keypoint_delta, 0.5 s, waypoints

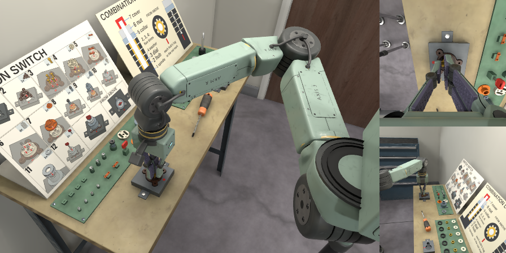R -65 588 428, 0 100 0, -91 0 42, 5. Base. Camera 1457, 2 71 71, 100 -4 0

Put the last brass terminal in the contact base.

R501506500496500503505500499 B500500500
